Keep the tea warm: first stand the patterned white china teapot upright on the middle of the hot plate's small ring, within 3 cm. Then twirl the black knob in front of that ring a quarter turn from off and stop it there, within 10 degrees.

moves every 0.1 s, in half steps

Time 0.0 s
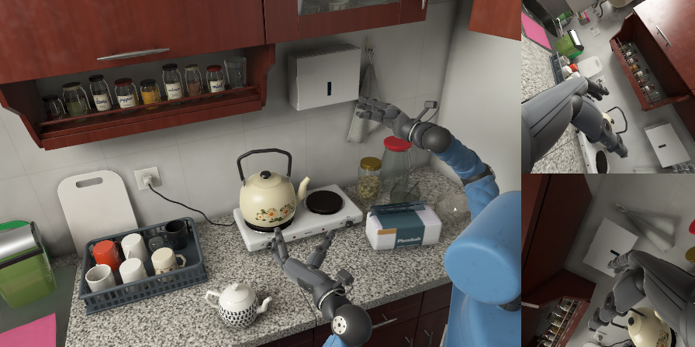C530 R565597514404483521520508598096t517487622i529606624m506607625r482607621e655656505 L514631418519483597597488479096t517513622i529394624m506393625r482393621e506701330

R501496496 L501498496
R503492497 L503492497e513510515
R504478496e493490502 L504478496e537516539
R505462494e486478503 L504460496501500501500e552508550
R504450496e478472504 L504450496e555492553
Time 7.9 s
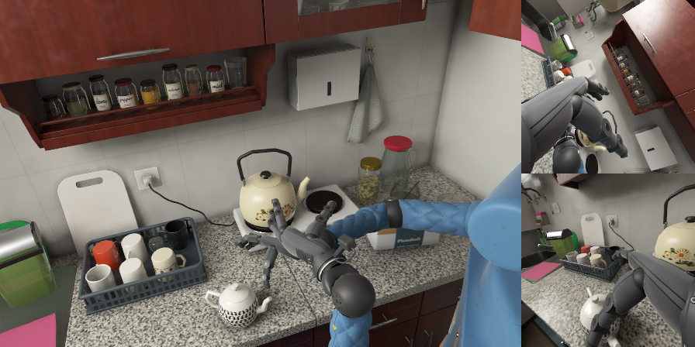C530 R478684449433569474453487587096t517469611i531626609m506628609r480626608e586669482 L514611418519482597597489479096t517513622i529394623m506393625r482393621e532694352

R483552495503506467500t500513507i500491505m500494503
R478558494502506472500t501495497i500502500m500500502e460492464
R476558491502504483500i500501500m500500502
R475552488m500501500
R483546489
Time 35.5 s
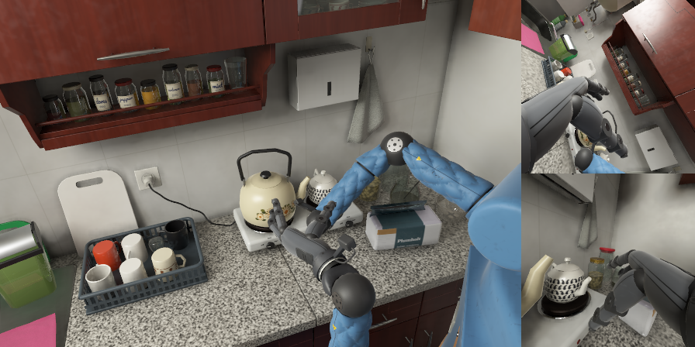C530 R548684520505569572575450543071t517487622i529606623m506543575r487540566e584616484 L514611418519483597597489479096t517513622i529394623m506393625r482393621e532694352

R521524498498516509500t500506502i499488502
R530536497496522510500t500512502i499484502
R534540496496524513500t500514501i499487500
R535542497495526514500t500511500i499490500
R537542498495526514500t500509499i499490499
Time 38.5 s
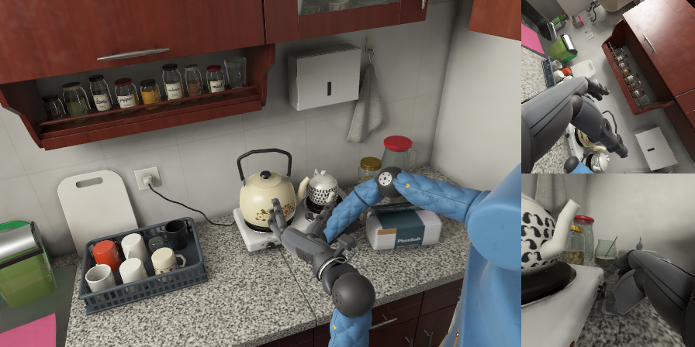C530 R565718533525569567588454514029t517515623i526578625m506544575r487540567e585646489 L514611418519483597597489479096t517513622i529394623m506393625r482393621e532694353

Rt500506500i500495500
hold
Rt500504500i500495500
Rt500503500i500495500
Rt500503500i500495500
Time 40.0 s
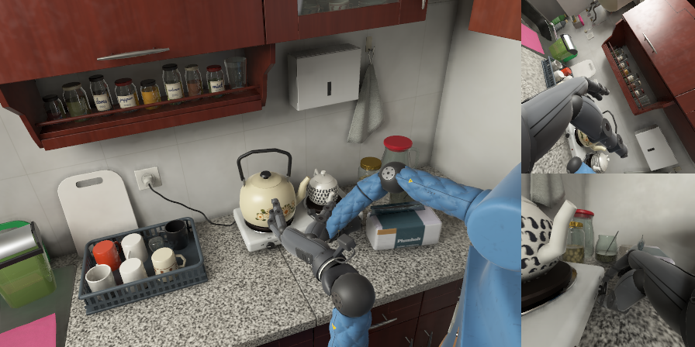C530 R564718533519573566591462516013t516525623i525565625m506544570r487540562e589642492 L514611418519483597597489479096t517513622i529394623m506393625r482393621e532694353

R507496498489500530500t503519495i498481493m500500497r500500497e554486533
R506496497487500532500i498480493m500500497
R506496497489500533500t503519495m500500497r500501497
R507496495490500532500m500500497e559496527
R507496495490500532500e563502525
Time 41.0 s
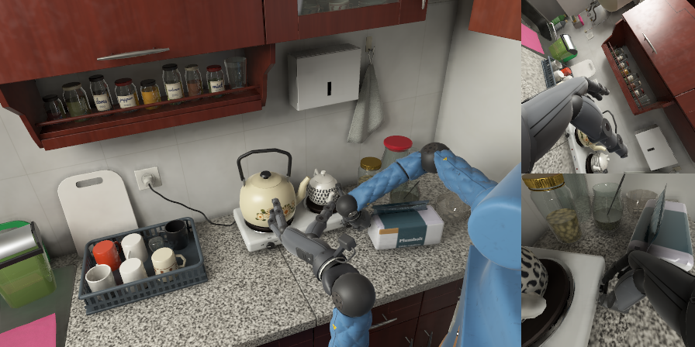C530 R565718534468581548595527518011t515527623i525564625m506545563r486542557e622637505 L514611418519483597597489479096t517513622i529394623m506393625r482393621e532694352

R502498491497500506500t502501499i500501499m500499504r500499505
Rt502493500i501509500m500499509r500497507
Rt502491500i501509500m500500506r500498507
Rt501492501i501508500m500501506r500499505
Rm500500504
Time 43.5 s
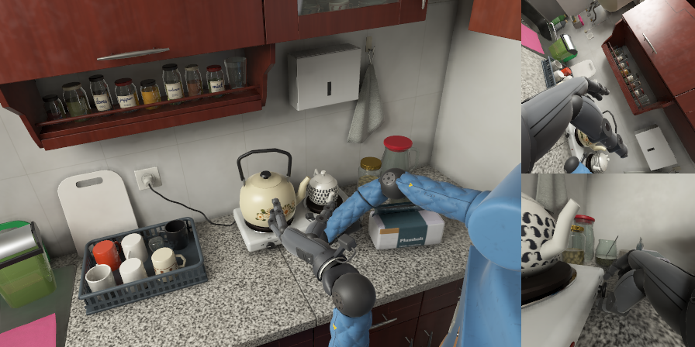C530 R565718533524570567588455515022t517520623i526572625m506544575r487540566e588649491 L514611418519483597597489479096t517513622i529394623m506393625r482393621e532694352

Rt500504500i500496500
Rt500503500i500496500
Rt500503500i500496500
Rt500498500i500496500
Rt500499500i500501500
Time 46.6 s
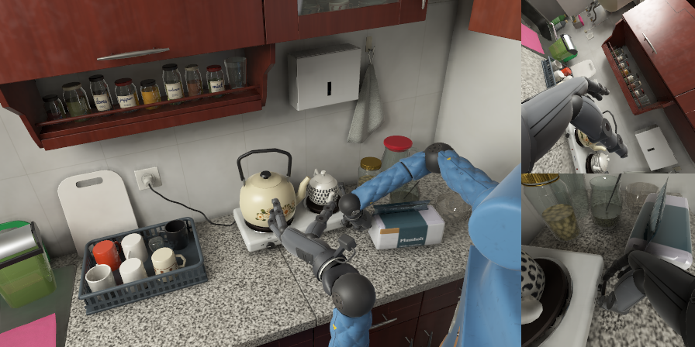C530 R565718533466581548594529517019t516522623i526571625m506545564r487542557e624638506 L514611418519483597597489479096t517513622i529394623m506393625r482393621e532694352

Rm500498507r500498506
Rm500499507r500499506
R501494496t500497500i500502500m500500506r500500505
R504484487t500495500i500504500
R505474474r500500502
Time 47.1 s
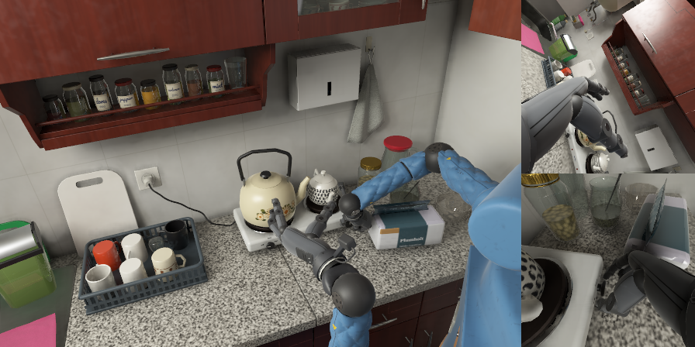C530 R565717532466581547594529517026t517517623i526576625m506543574r487541565e624637506 L514611418519483597597489479096t517513622i529394623m506393625r482393621e532694352

R500470462i500502500e496484499
R494468451
R483462436500500500500
R478460420
R475456415
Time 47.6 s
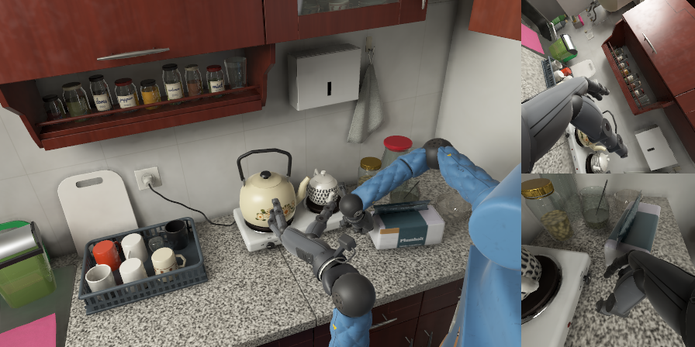C530 R562708517466581547594530517030t517514623i526578625m506544574r487540566e621633505 L514611418519483597597489479096t517513622i529394623m506393625r482393621e532694352

R475458418
R481466431e458480489
R486474450
R493486475
R500494492
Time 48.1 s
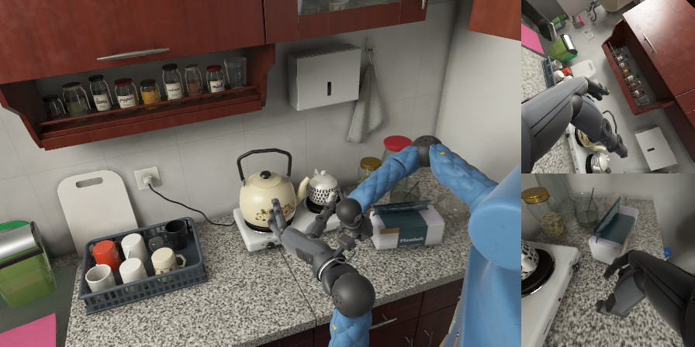C530 R558701501466581548594530517030t517514623i526578625m506544574r487540566e612629503 L514611418519482597597489479096t517513622i529394623m506393625r482393621e532694352

hold
hold
R500498497
hold
hold
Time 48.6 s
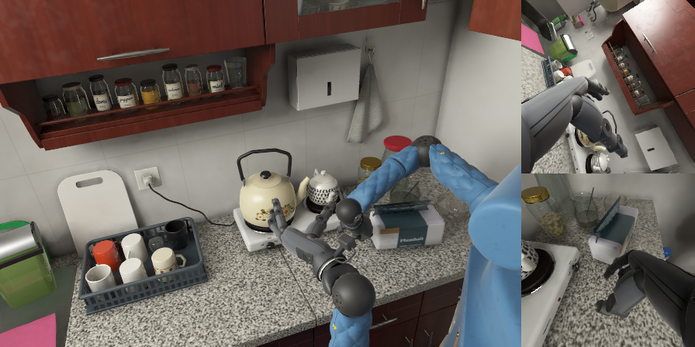C530 R558701501466581547594530517030t517514623i526578625m506544574r487540566e612630503 L514611418519483597597489479096t517513622i529394623m506393625r482393621e532694352

hold
hold
hold
hold
hold
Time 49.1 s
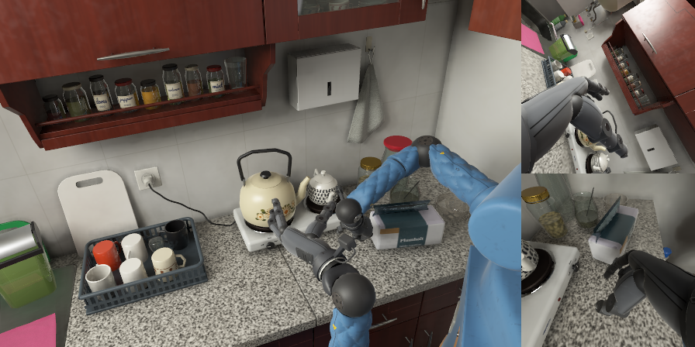C530 R558701501466581547594530517030t517514623i526578625m506544574r487540566e612630503 L514611418519483597597489479096t517513622i529394623m506393625r482393621e532694352

done
